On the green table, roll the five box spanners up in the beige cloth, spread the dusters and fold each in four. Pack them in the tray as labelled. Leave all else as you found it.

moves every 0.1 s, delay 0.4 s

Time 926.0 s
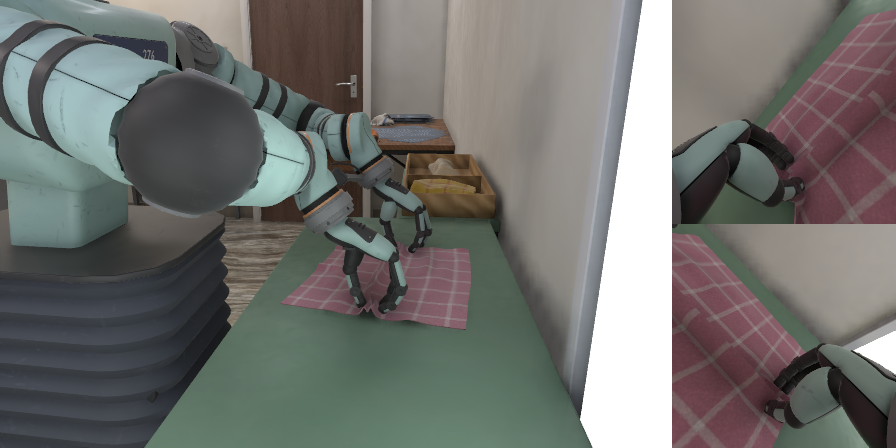C517 R509569400499600500596501473021t513522604i517556605m503556604e474509334 L525569453498600500404498528023t513479604i518444605m504443605e483525532

Rt501515496i499492498m500496499 L499501500t501481495i499511497m500505498
Rt502520494i499488497m500494498 Lt502475491i499515495m500508497
Rt501516495i500490497m500494499 Lt502479492i499514496m500508498
Rt501511496i500493498m500495499 Lt502488495
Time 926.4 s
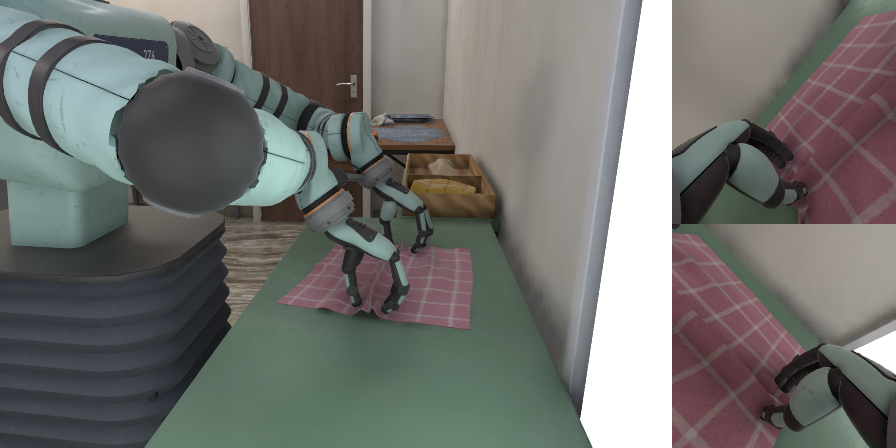C517 R509569400499600500596501473022t513523604i518557605m503557605e474509334 L525569453498600500404498528021t513477604i518444605m503442605e483525532

R498500500t500506498 Lt501490496i500508498
R499501500t500502500i500497500m500499501 L499500500t501493498i500506499m500502501
R499501500t499499501i500499500m500500501 L499501500t500497500i500504500m500501501
Rt499498501 Lt500499501i500502500
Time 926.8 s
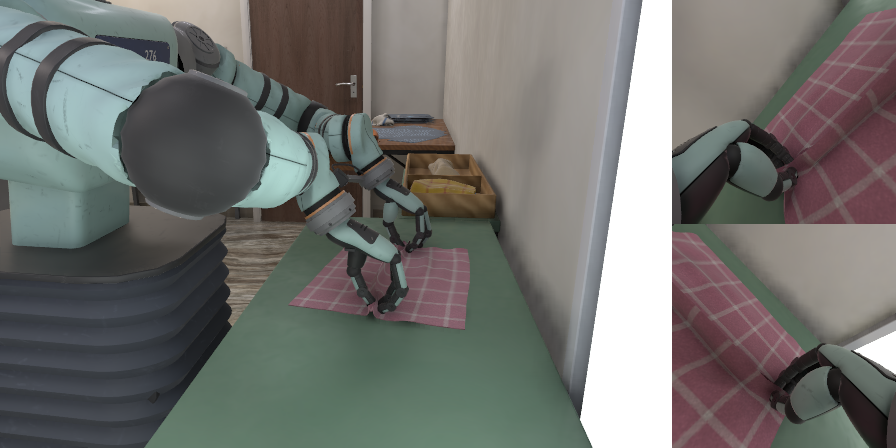C517 R509570399499600500596501472001t514536601i517549603m503551603e474509334 L525570453498600500404498528001t514465601i517452603m503450603e483525532

Rt499497502i500501501 Lt500500501
Rt499496501i500502501m500501501 L499502500t500502501i501501500m500500501
Rt499496501 Lt500503501i501500500
hold
Rt500497501i500502501m500501501 Lt499504501i500499501
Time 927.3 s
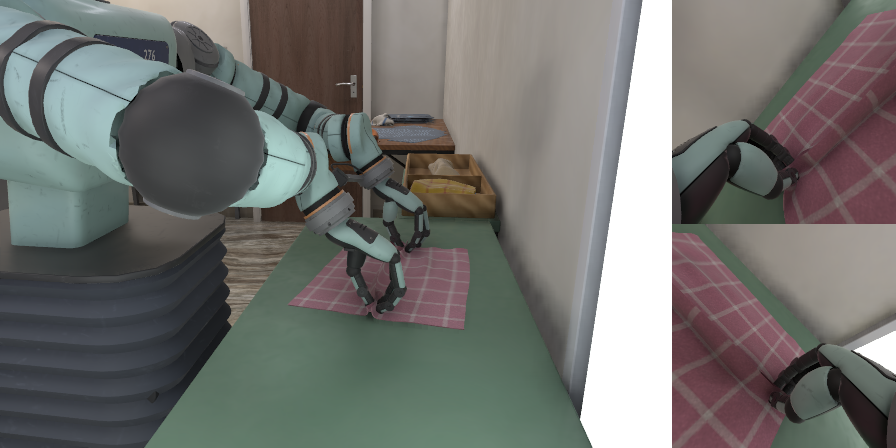C517 R509570400499600500596501472003t513534603i517549604m503550604e474509334 L525570453498600500404498528002t513466603i517452604m503450604e483525532

Rt500499501i500501501m500500501 Lt499502501i500500501
R499501500t500504499i500498500m500499500 L499501500t500497499i500503499m500501500
Rt501509497i500495498m500497499 L499501500t501492497i500506498m500503499
R499500500 Lt501493498
Ri500496499 L499500500t501492497
R499500500t501508497i500495499m500498500 Lt501491497i499507498
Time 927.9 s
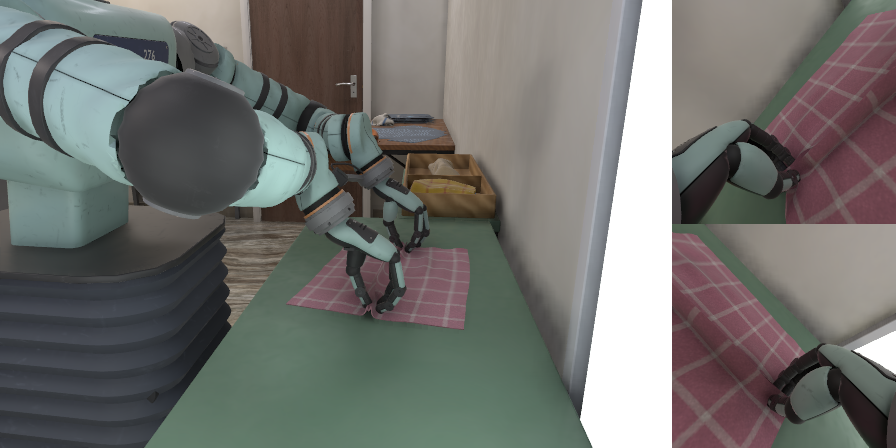C517 R509569400499600500596501472005t513532603i517549604m503550604e474509334 L525569453498600500404498528002t513467603i518452605m503451604e483525532

Lt501490496i499507497m500503499
Rt501509497m500497500
Ri499495498
Ri499494498
Rt501510496m501497499
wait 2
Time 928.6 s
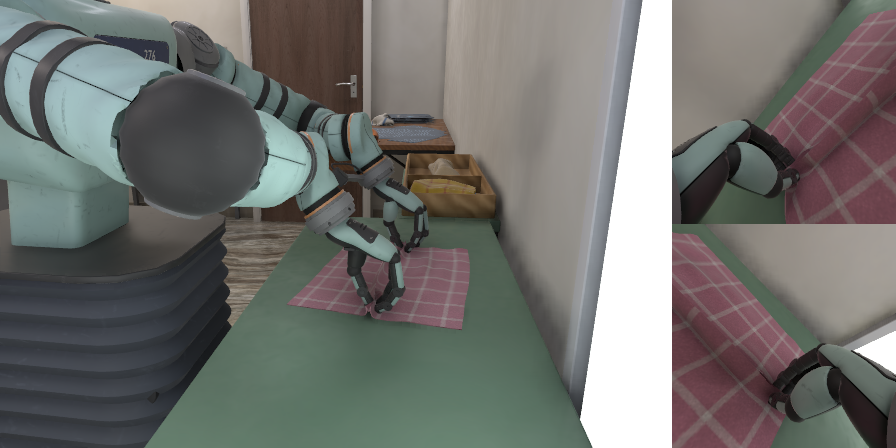C517 R509569400499600500596501472000t513534603i517547604m503548604e474509334 L525570453498600500404498528001t513466603i517453604m503453604e483525532

R498497500 L499496500
R498493500500499501500 L498493500501500501500
R498490499501499502500 L497490500
R498489499501499502500 L497489500500500501500
R497488500500499502500 L496488501500500502500
R496487501500498502500 L494486502501500502500
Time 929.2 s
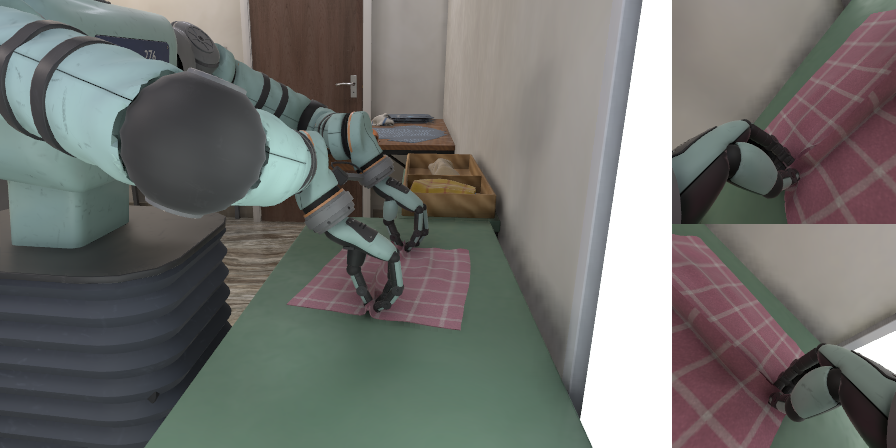C517 R509568400498600500596502473000t513534603i517547604m504548604e475509333 L525568453497600501404497528000t513466603i517453604m503453604e484524532

R496487502501498502500 L494485502501499502500
R496487501501499502500 L495486502501499502500
R496487501500499502500 L494486501501499502500
R496488501500498502500 L494486501500499502500
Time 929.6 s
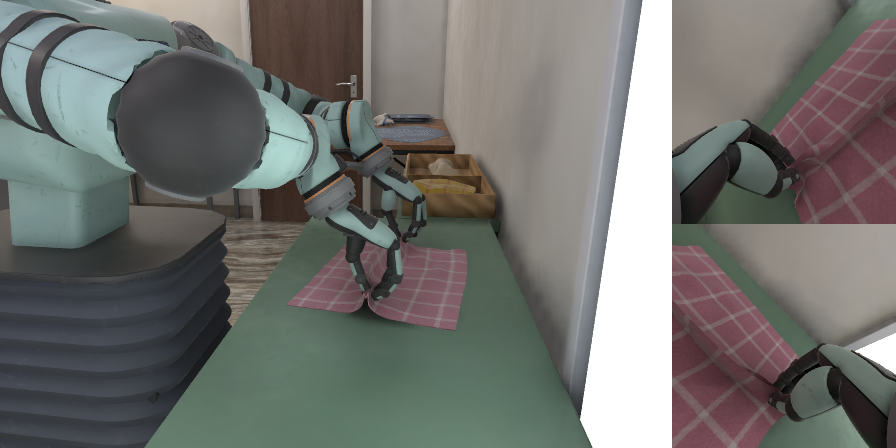C517 R508564400495600501597505475000t513534603i517547604m504548604e475505332 L524564454495600501404495528001t513466603i517453604m503453604e485521532

R497492501 L496491501500500502500
hold
hold
hold
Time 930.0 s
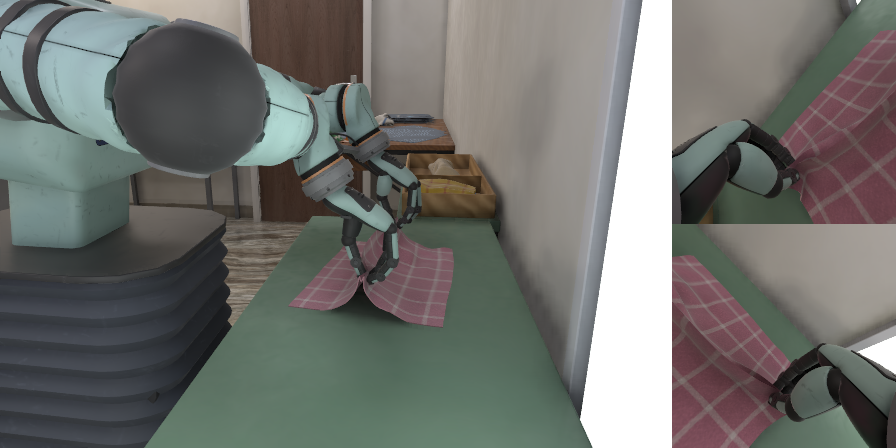C517 R506558400492600502597508478000t513534603i517547604m504547604e475501332 L521557455492600502404492526000t513466603i517453604m503453604e486517533

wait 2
R497491502501499502500 L494491503501499501500
R494483504501498503500 L489484506501498502500
R493481505500497503500 L488481506501498502500
R493481505500497503500 L488481506501498503500
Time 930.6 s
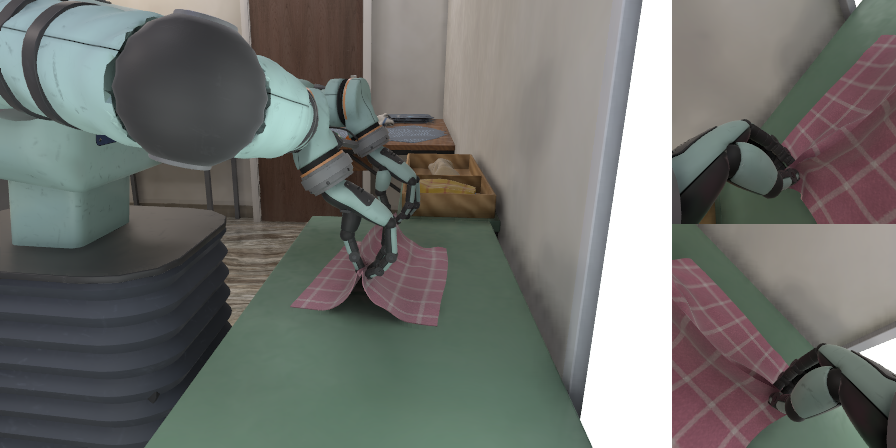C517 R506558400492600502597508478000t513534603i517547604m504547604e475501332 L521557455491600502404491526000t513466603i517453604m503453604e486517533

R494481505501497503500 L488481506501498503500
R494482505501497503500 L488482506501499503500
R493483505501498503500 L488483506501499503500
R493483505500498503500 L489484506501499503500
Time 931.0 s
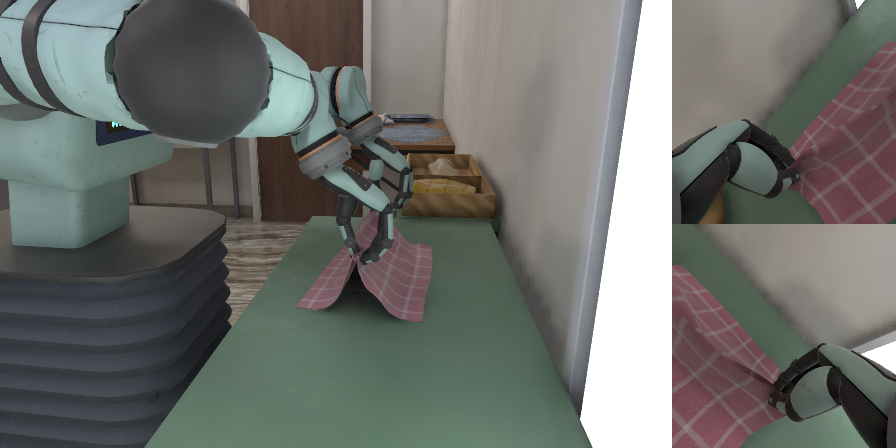C517 R504552402488599502597512481000t513534603i517547604m504547604e476495332 L517551457489599503404488524000t513466603i517453604m503453604e487510535

R493483505500498502500 L489485506500499503500
R492484506500498502500 L489485505500499502500
R492484506500498503500 L489485505501499502500
R493485505501498503500 L490486505501500503500
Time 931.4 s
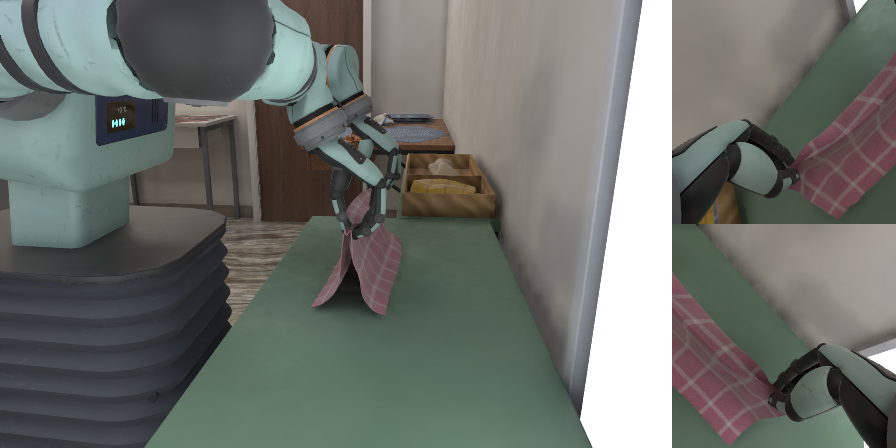C517 R502544405483599503597517485000t513534603i517547604m504547604e477489333 L512544460484599504404484522000t513466603i517453604m503453604e487503538

R495490502501498501500 L494491503
L497496501
hold
hold
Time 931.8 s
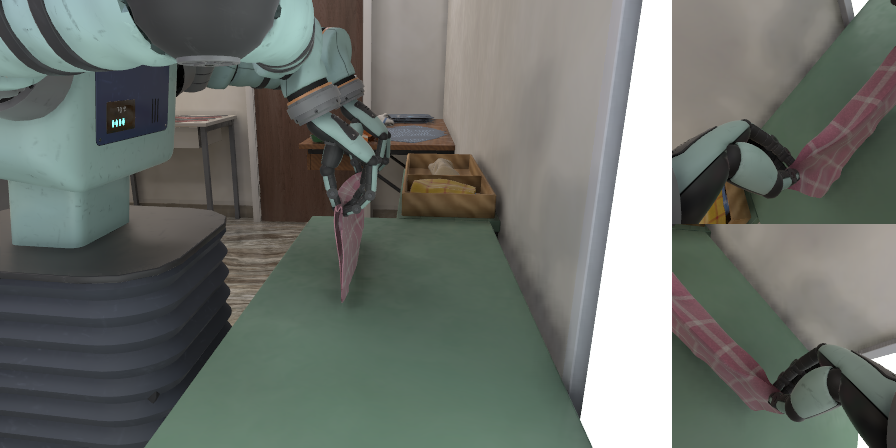C517 R499538407480598502597521488000t513534603i517547604m504547604e478484334 L507538463481598504404481520001t513466603i517453604m503453604e486497540

R499499500
hold
hold
hold
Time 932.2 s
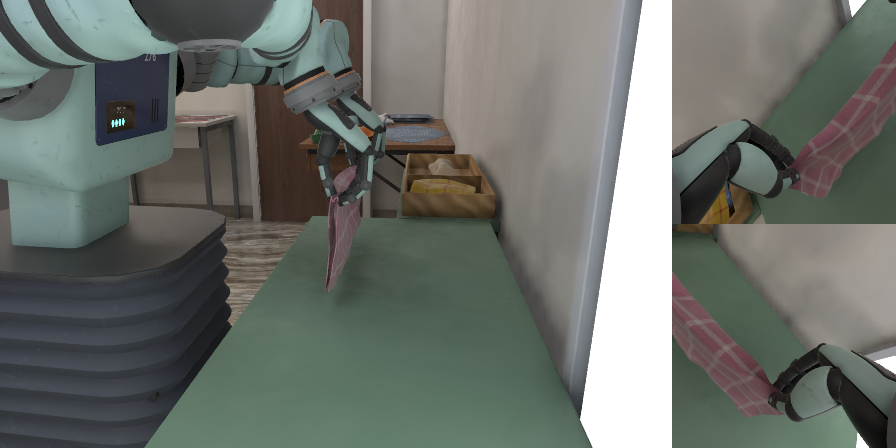C517 R498536408479598503597521490000t513534603i517547604m504547604e478483334 L506536463480598504404479520001t513466603i517453604m503453604e486496540

hold
hold
hold
hold
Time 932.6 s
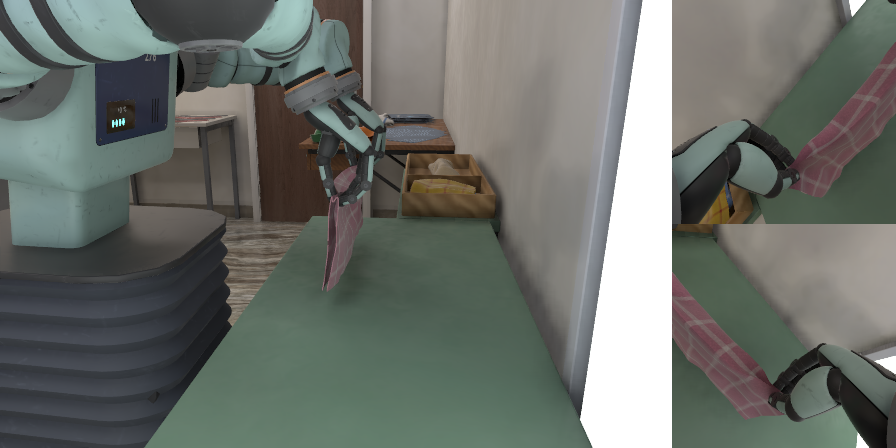C517 R498536408479598503597521490000t513534603i517547604m504547604e478483334 L506537463480598504404479520001t513466603i517453604m503453604e486496540

hold
hold
hold
hold
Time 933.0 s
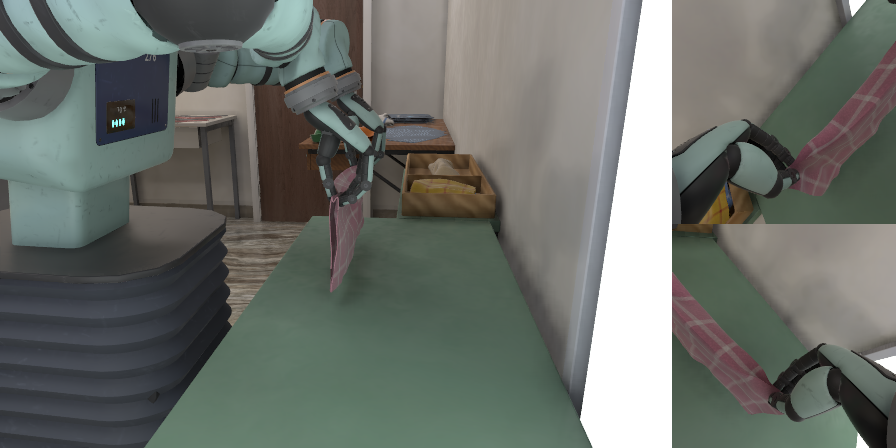C517 R498536408479598503597521490000t513534603i517547604m504547604e478483334 L506537463480598504404479520001t513466603i517453604m503453604e486496540

hold
hold
hold
hold
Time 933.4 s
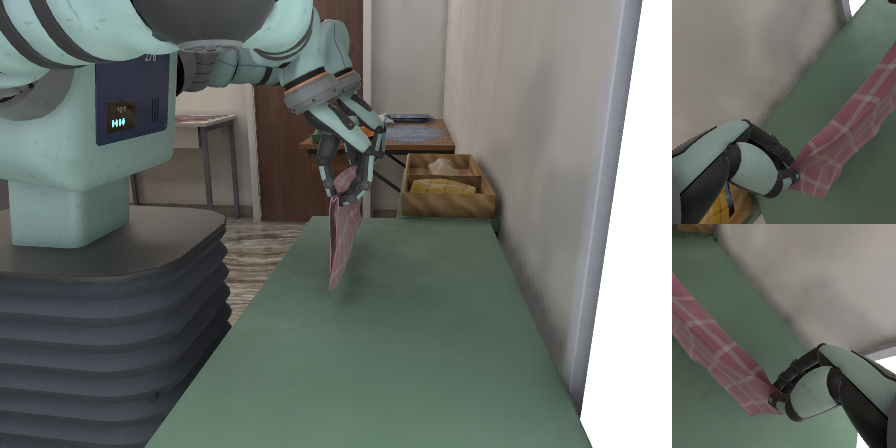C517 R498536408479598503597521490000t513534603i517547604m504547604e478483334 L506537463480598504404479520001t513466603i517453604m503453604e486496540

hold
hold
hold
hold
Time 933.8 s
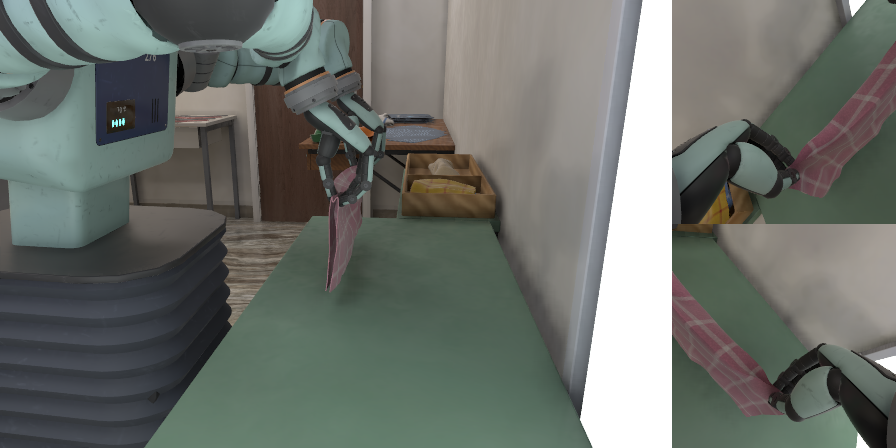C517 R498536408479598503597521489000t513534603i517547604m504547604e478483334 L506537463480598504404479520001t513466603i517453604m503453604e486496540

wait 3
R501502499500500501500 L502501499
R503505499500499502500 L504504499500501502500
R504506499500499502500 L505506499501501503500
R506506499500499502500 L506506498501501502500
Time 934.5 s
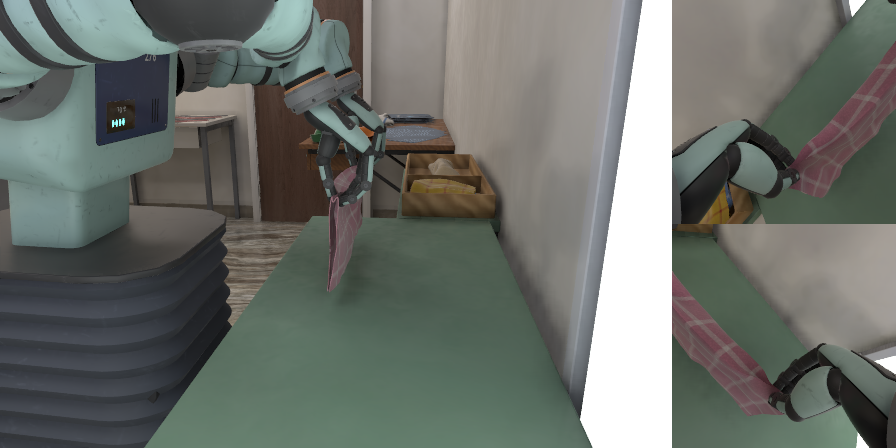C517 R498536408479598503597521490000t513534603i517547604m504547604e478483334 L506537463480598504404479520001t513466603i517453604m503453604e486496540

R509505498 L510504497
R512503498500500501500 L513503497500500501500
R514502497500500501500 L514503497
R515503497501500501500 L515502497500500501500
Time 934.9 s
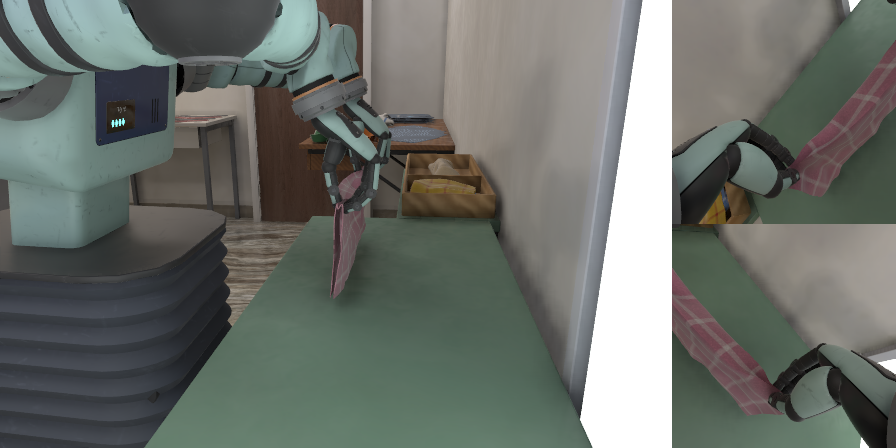C517 R501540407475597502596525491000t513534603i517547604m504547604e478486334 L510540463476597506405476522001t513466603i517453604m503453604e486498539

R515503497501500501500 L515502498500500501500
R515503497500500501500e501511502 L514503497501500501500e505510492
R515504497500500501500 L514504497501500501500
R515506497500500501500 L515505497500500501500
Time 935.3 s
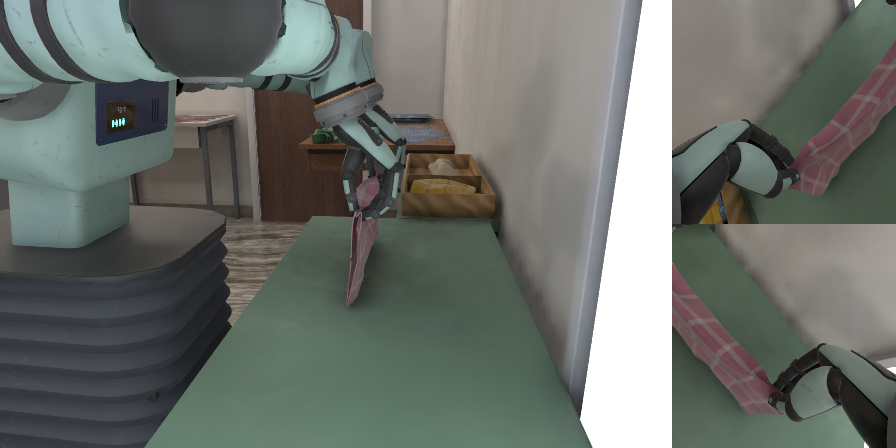C517 R508542406473596503596527491000t513534603i517547604m504547604e478489334 L517542462474596506406473522001t513466603i517453604m503453604e488501537

R515506497500500501500 L515506497500500501500
R514506497500500501500 L515506497
R514506497 L515505497500500501500
R515506497501500501500 L515506497
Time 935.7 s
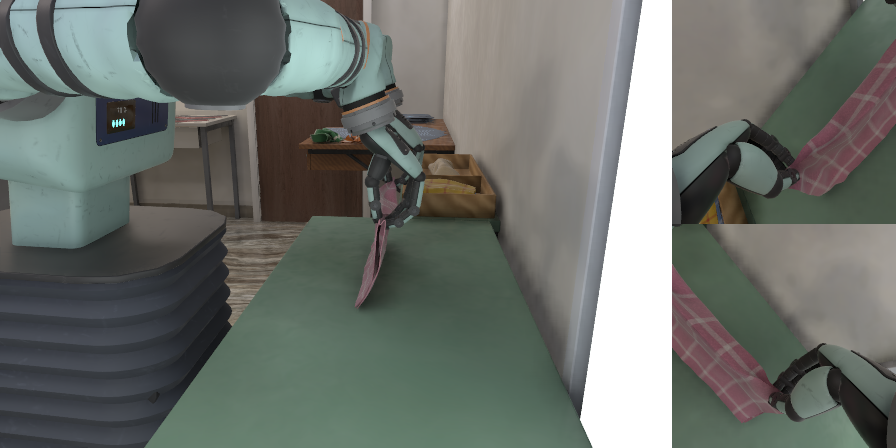C517 R514544405471596502595529491000t513534603i517547604m504547604e478493335 L523544461472596507407471521001t513466603i517453604m503453604e490504534

R516508497 L515509497500500501500
R516511497500500501500 L516511497
R515512497 L516511498501500501500
R515512497500500501500 L516511498
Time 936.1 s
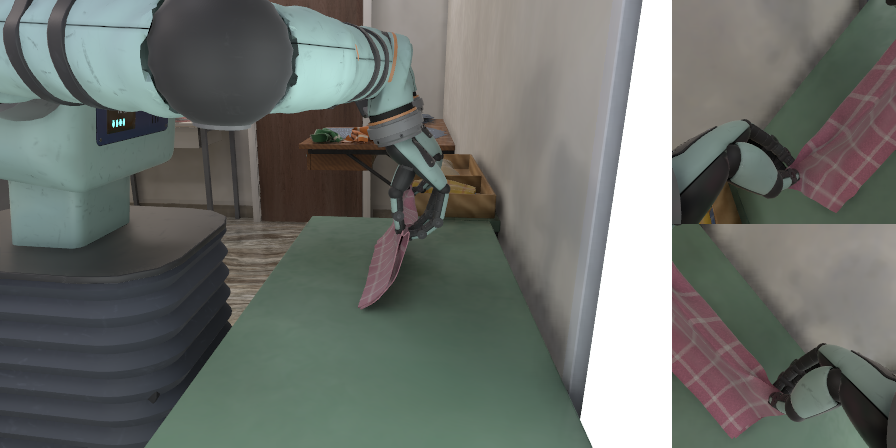C517 R522548404468595503594532491000t513534603i517547604m504547604e479496337 L531548459469595507407469522001t513466603i517453604m503453604e492507530

R516512497 L515512497500500500500
R515511497500500500500 L515512497500500501500
R512510498 L513510497
R510510498 L510509498
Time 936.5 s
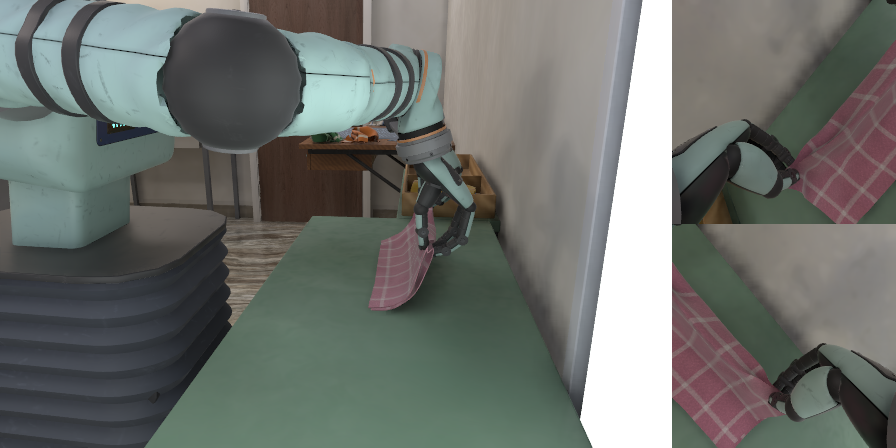C517 R529553403466594503594534491000t513534603i517547604m504547604e480501340 L538553458467594508408467521001t513466603i517453604m503453604e494510525

R509510498 L508510499
R508509498 L508510498
R508509498 L509509498
R508509498 L508509498
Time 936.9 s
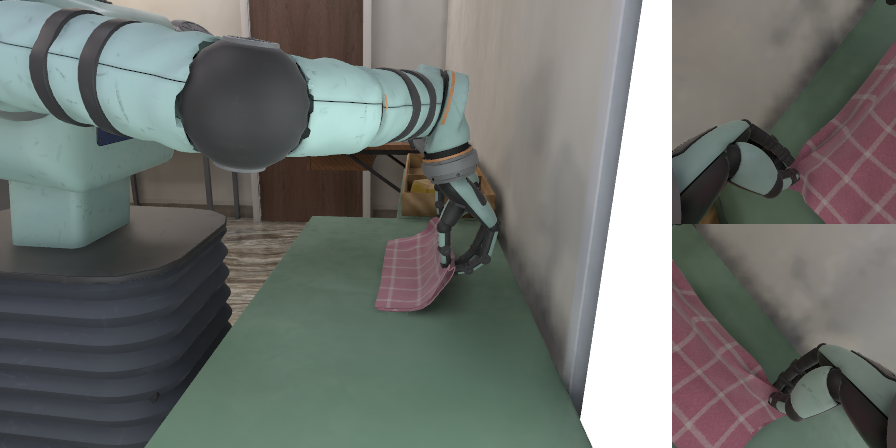C517 R535559402466594503593534491000t513534603i517547604m504547604e481504344 L544558457466594508409465521000t513466603i517453604m503453604e495514521

R508509498 L508509498
R507508498 L507507498
R504504499 L503503499
R500500499500500500500 L500500500
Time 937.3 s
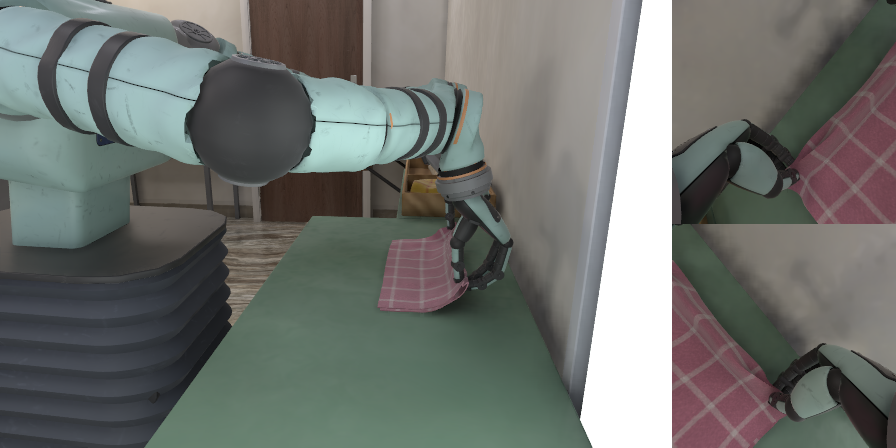C517 R540564401466594503594534491000t513534603i517547604m504547604e481507347 L549564457466594508409465521000t513466603i517453604m503453604e496516517

hold
hold
hold
hold
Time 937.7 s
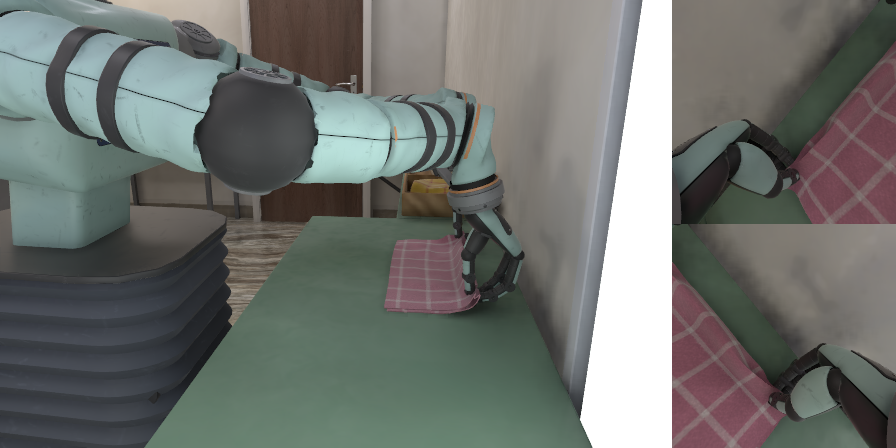C517 R542566401466594503593534491000t513534603i517547604m504547604e482509348 L551566456466594508409465521000t513466603i517453604m503453604e496518515

R500499500500500498500 L500498499500500498500
R501499500500500496500t501509497i500494498 L501499499499500496500t501491497i500507498
R501499500500500495500t500506498i500496499m500499500 L500499499499500495500t501493498i500505499m500501500
R501499500500500495500t500505498 L500499499499500495500t500494498
R501499500500500495500t500503499i500498499m499500500 L501499499499500495500t500497499i500503499m501500500
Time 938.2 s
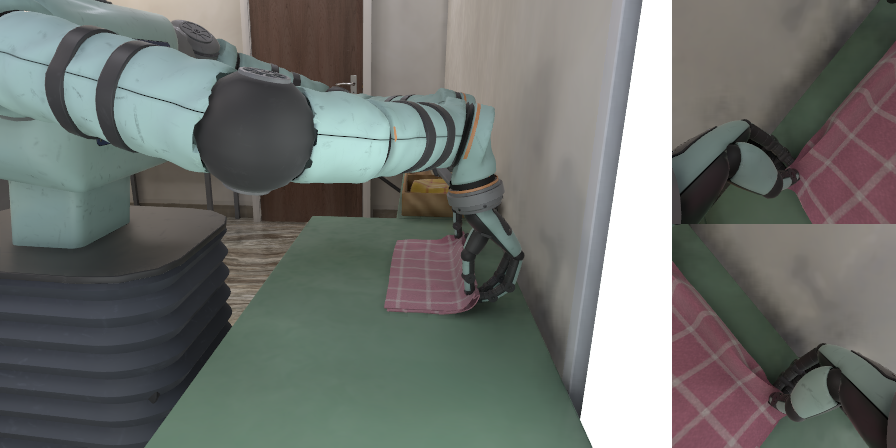C517 R542567401468595503594533491000t513534603i517547604m504547604e482509348 L551566456468595507408468522001t513466603i517453604m503453604e496518516

R501499500500500495500t500497500i500502500m499502500 L501499499499500495500t500502501i500498500m500498501
R501500500500500496500t499492502i501505501m500505501 L501500499499500496500t499507501i500495500m500495501
R500500500500500496500 L501500499499500496500m500496501
R500499500499500495500t500492501i500505501m500505501 L500499499499500495500t500508500i500494500m500495500
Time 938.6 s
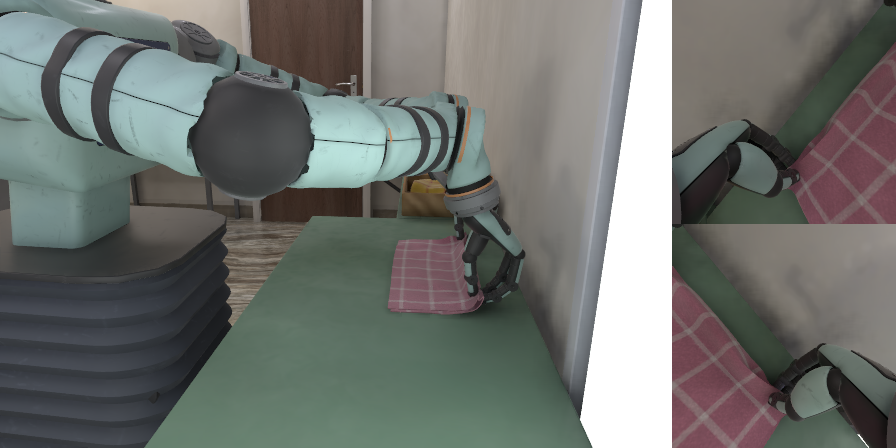C517 R543567401474596503596526491001t513534603i517547604m504548604e481510347 L552567456475597506406474522001t513466603i518453605m503452604e495519517

R500498500499500495500t500497500i500502500m500502500 L500498499499500495500t500504501i500497501m500498500
R500498500500500495500t500496500i500504500m500504500 L500498499499500496500t500505501i500495501m500496500
R500499499500500495500t500498500i500502500m500501500 L500498500499500496500t500503500i500497500
R501499499500500496500t500495500i500505500m500504500 L500498500499500495500t500504500i500496500m500496500
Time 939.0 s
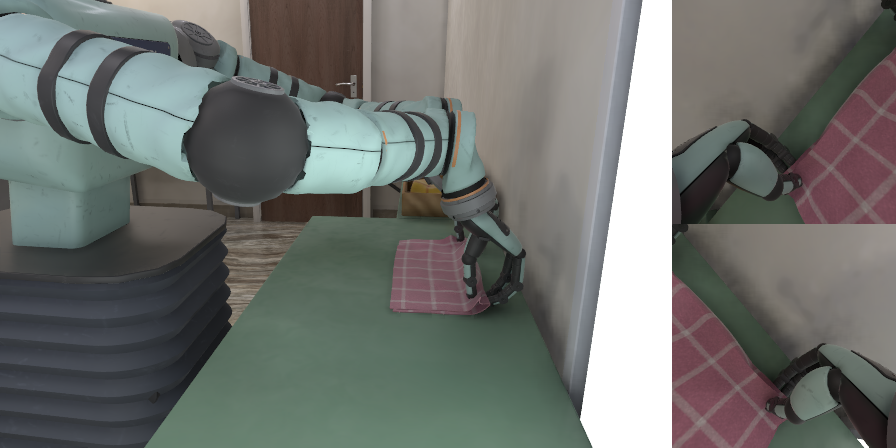C517 R544567401481598502598519491014t512526605i518552605m504553605e480511346 L553567455481598504404481522013t512473604i518448605m503447605e493520518

R501497499500500496500 L500498499499500495500m500497500
R499492500499500495500 L499493500499500496500
R497487500499500495500 L498487500499500496500
R497485500500500496500 L497484500499500495500
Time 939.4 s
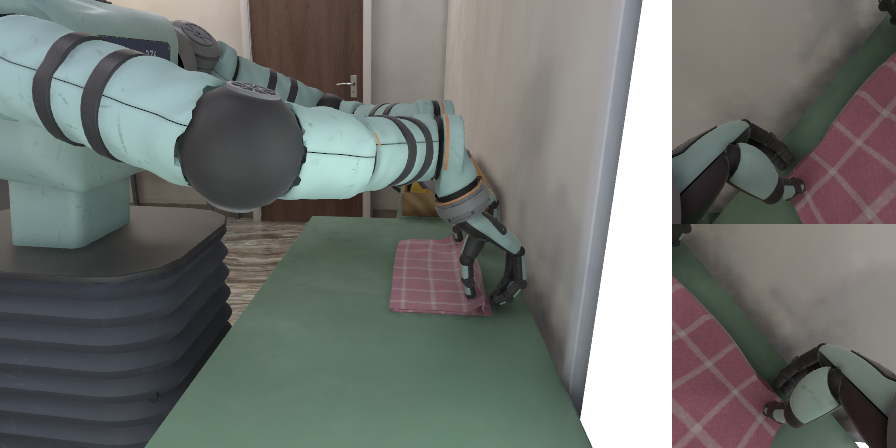C517 R545567401488599502599512491023t512522605i518557605m503557605e479511345 L554567455489599503403489523023t512479605i518443605m503443605e492522520

R497485500500500496500 L496484500499500495500
R497485500500500495500 L497485500499500496500
R497485500499500496500 L498486500499500496500
R498490500500500498500 L498491500
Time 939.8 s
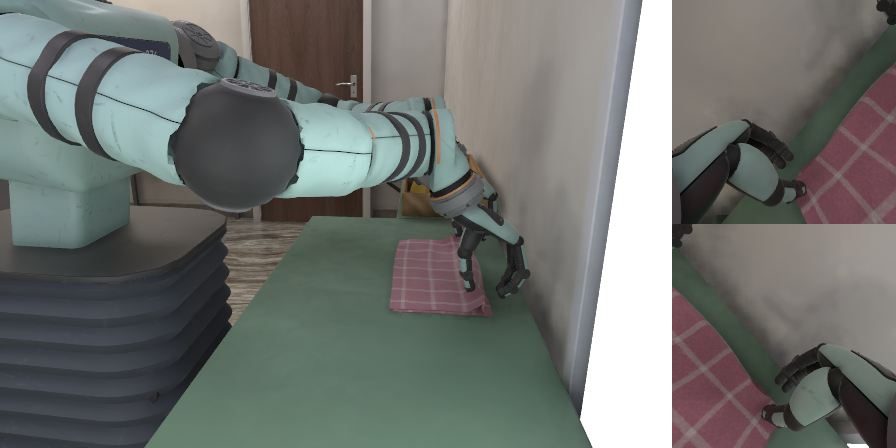C517 R545562401495600501599505491026t512520604i518559605m503558605e479510342 L554562455496600501403496523026t512480605i518442606m503441605e491521522

R499496500500500499500
R499499499
hold
R497497499 L498497499500501500500t500502500i500498500m500499500
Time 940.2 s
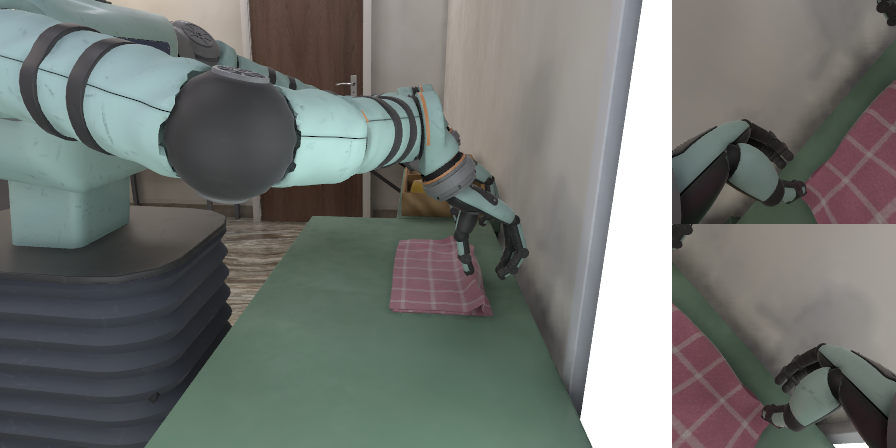C517 R545558401500600500600500491026t512520604i518559605m503558605e479508341 L553558455501600500403501523026t512480605i518442606m503441605e491520524

R491491496500498500500 L494493498500507500500m500498500
R485485492500497500500 L489489497500513499500m500499500
R482482491500497500500 L487487497500515499500t501504500i500497500m500496500
R482482490500497501500 L487487497500515500500t501502500i500499500m500498500
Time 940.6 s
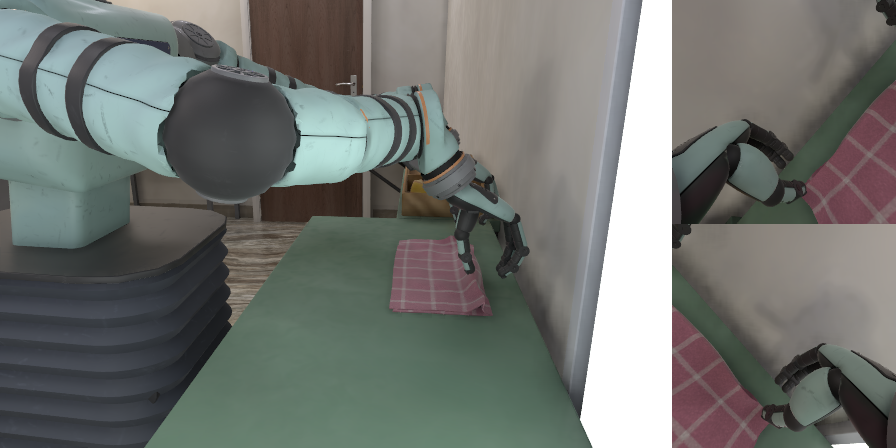C517 R544558401500600500600500491026t512520604i518559605m503558605e478508340 L553558455500600500403500523026t512480605i518441606m503441605e491520524

R482482490500497501500 L487488497500516500500t500505500i500495500m500495500
R482483490500497501500 L488488497500516500500t500501500i500498500m500499500
R479483485500496501500 L489491495499516500500t500505500i500495500m500496500
R475482480500495500500 L491494493499516500500t500502500i500499500m500499500
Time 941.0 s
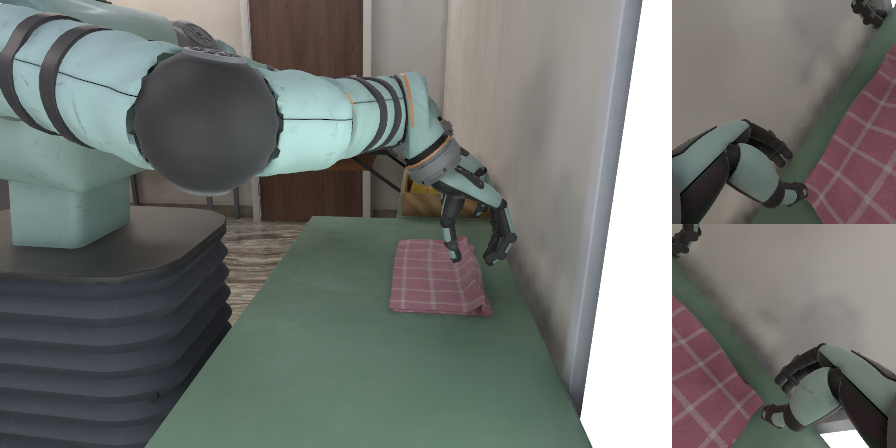C517 R537550396500600500600500496026t512520604i518559605m503558605e475505333 L548553454501600500411501546033t513483605i518438606m503438605e489517529

R474482478500494500500 L491495493500516500500t500505500i500496500m500495500
R474483477500494501500 L491495493500516500500t500502500i500499500m500498500
R474483478500495501500 L492495493500516500500t500504500i500496500m500496500
R473483478500495501500 L492495493500515501500t500502500i500498500m500498500
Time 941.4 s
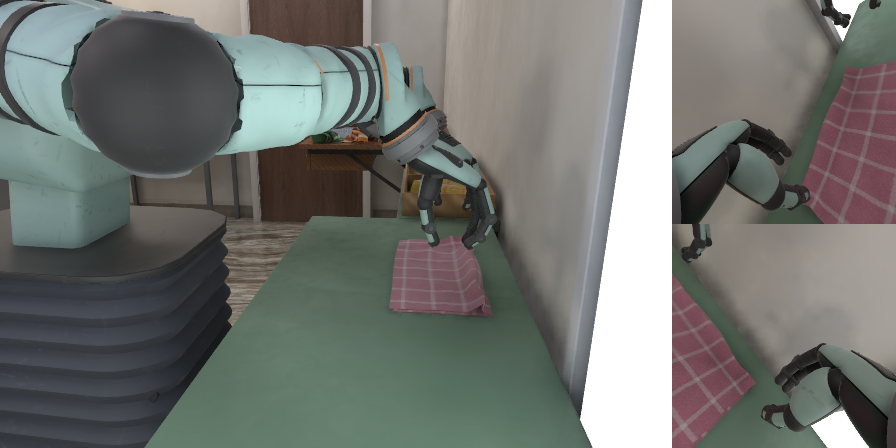C517 R529544390501600500600499502026t512520604i518559605m503558605e469500323 L544550452502600499424502565040t513487605i518434606m503434605e488515531

R474482478500494501500 L492495493500515501500t500504500i500495500m500496500
R474482478500494501500 L492495493500516500500t500502500i500498500m500498500
R474483478500495501500 L491495493500516500500t500504500i500496500m500496500
R474483478500495501500 L491496494500516500500
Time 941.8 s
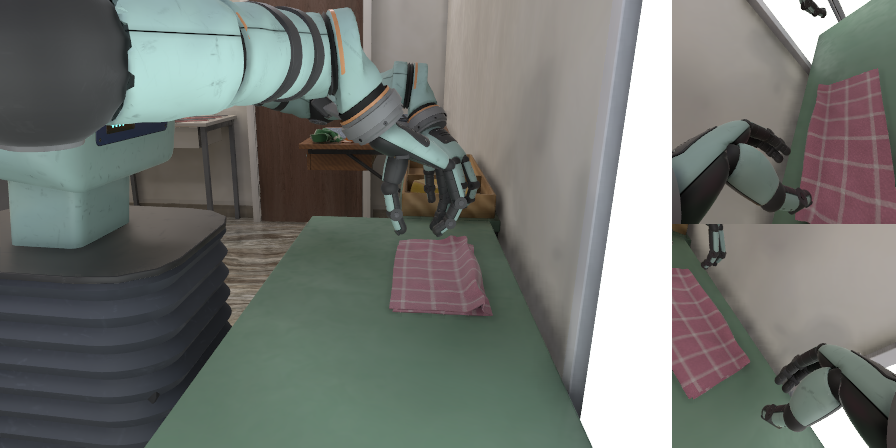C517 R517537380501600500599499510026t512520604i518559605m503559605e457494312 L541548449501600499442502581047t512491605i518431606m503431605e489514531

R474482478500494500500 L492496494500516500500t500504500i500496500m500496500
R474482478500494500500 L492495493500516500500t500504500i500497500m500497500
R474483478500495501500 L491495493500516500500t500504500i500497500m500497500
R475484480500495501500 L492496494500515500500
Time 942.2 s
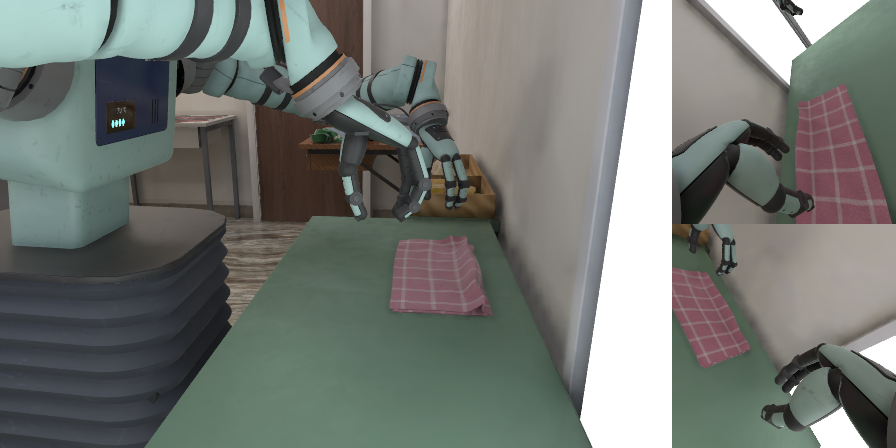C517 R506530371500600500598500518026t512520604i518559605m503559605e442485303 L537547446501600499464501593055t512494605i518427606m503427605e490514529

R485489488 L495497497500509500500
R495495496 Lm500499500
hold
hold
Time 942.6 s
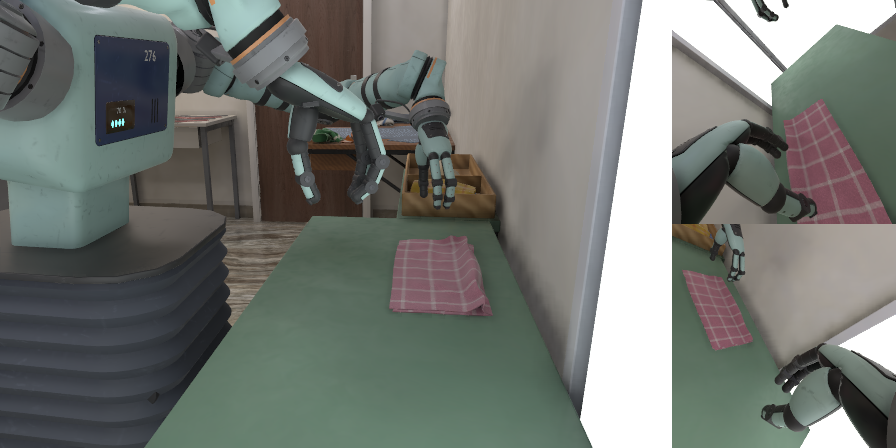C517 R495523361500600500596500527026t512520605i518559605m503559605e422475300 L534546443501600499487502599062t512498605i518423606m503423605e492514526

hold
hold
hold
R498498501 L499499502
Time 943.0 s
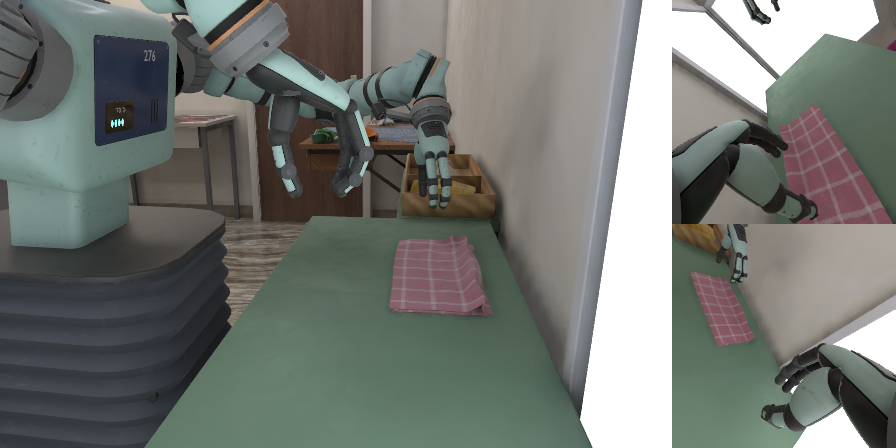C517 R494522360500600500596500527026t512520604i518559605m503559605e420473300 L534546442500600499490501599063t512499605i518423606m503423605e493514525

L499499502
hold
hold
L506508491500505500500
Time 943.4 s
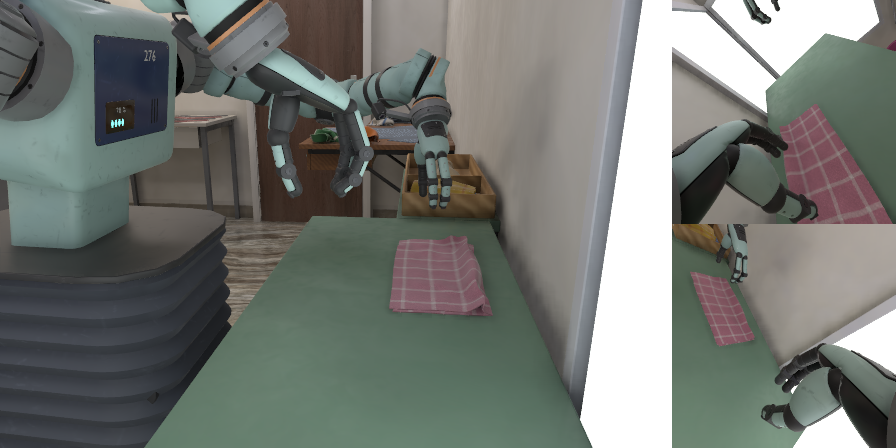C517 R494522360500600500596500527026t512520604i518559605m503559605e420473300 L534546443501600499490501599063t512499605i518423606m503422605e492514526

L513518482500509500500
L516521478500511500500
L516521478500511500500
L516521479500511500500
L515519481499510499500
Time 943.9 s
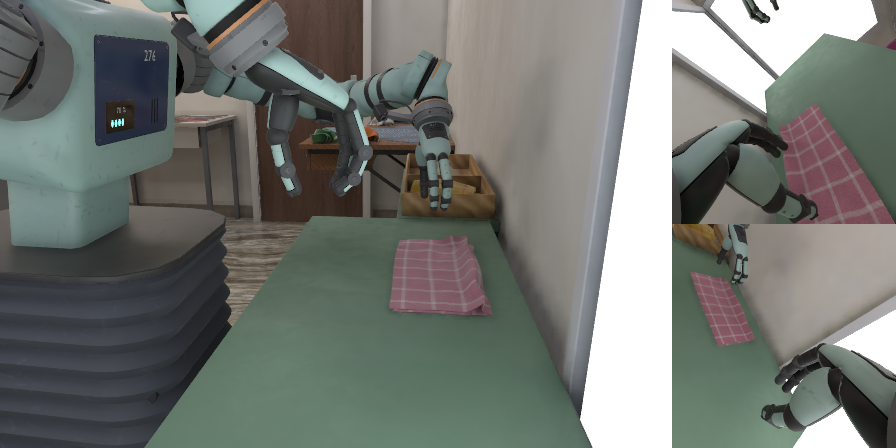C517 R493522360500600500596500527026t512520605i518559605m503559605e420473300 L537550439500600499497501600063t512499605i518423606m503422605e495516520

L509514488499506499500
L504509496
L502507500
L502507501
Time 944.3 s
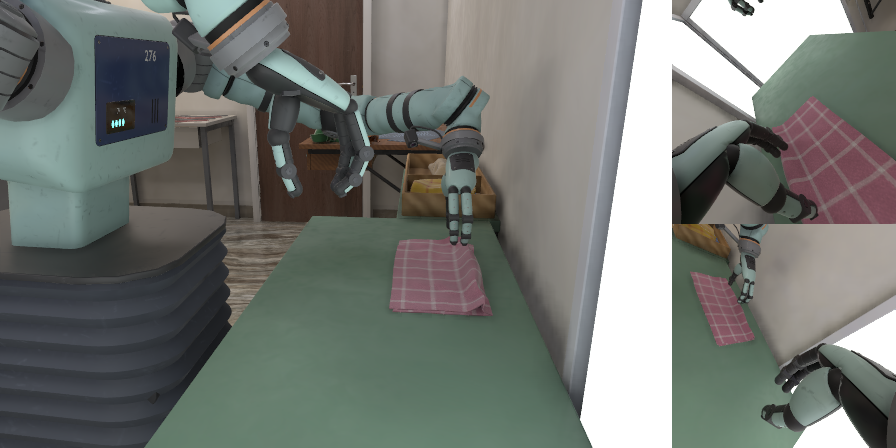C517 R494522360500600500596500527026t512520604i518559605m503558605e420473300 L543559430498600499512502599063t512499605i518423606m503422605e498520504

L502506501
L502506500
L502507500t500497500i500501500m500501500
L501506500t501491500i499505500m500503499
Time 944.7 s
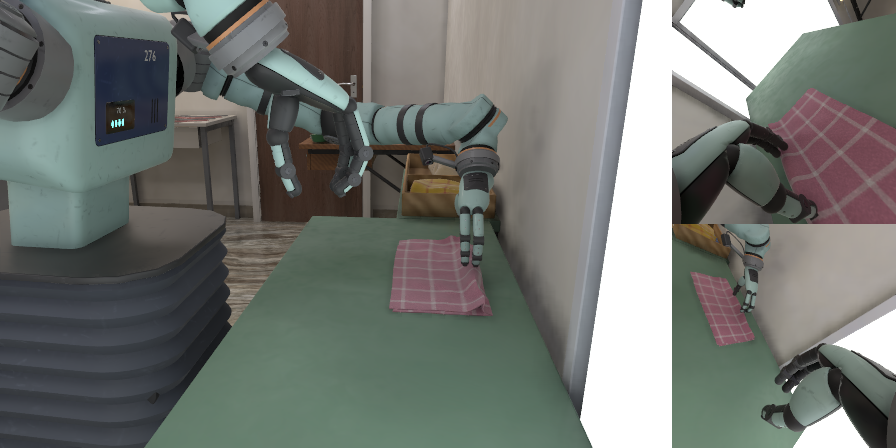C517 R494522360500600500596500527026t512520605i518559605m503559605e420473300 L546564428499600498515502599063t512499605i518423606m503422605e498522500

L500503501t501485500i499509500m500506499
Lt500490500
L499498501i500505499m500505500
Lt500498499i500504499m500506500
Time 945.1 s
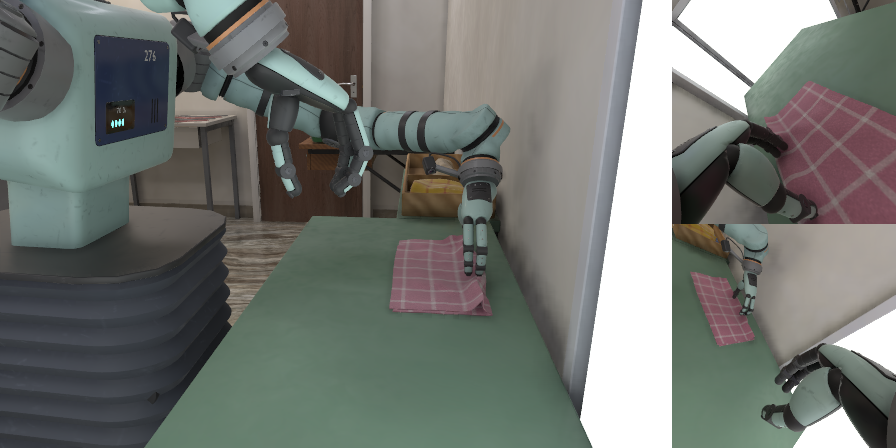C517 R494522360500600500596500527026t512520604i518559605m503559605e420473300 L547568428499600498515502599059t513496605i518425606m503424605e498523498

Lm500506500
Li500502500m500505500
L499500501t500501500
L499501501
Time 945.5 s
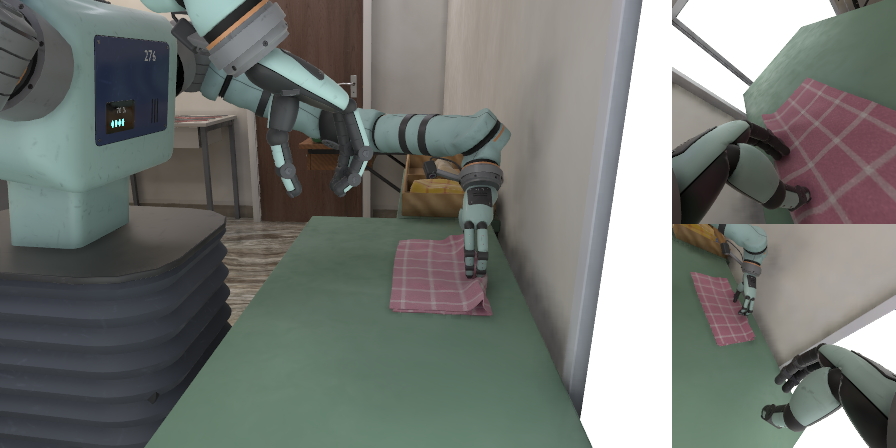C517 R494522360500600500596500527026t512520604i518559605m503558605e420473300 L547568428499600498515502599042t513486605i517433605m503429605e498523498

L499502501i501501500m500501500
L499503501
L499503501
L499504501
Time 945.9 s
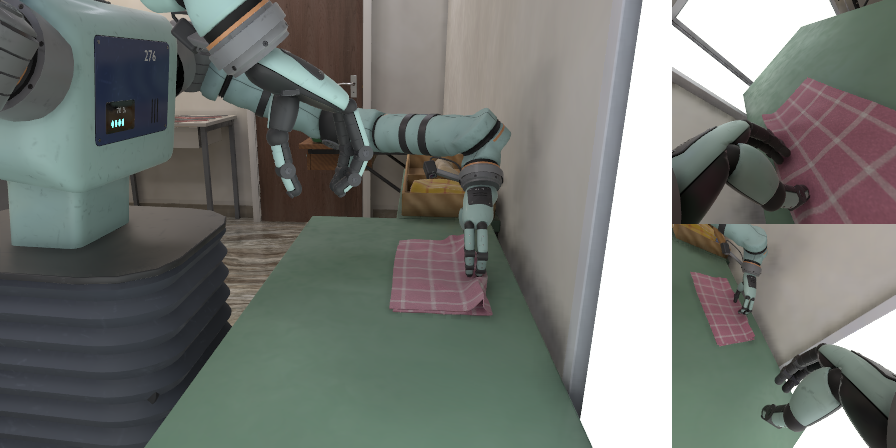C517 R494522360500600500596500527026t512520604i518559605m503558605e420473300 L547568428499600498515502599037t513485604i517435605m503435605e498523498

hold
L499504501500500500500
hold
hold
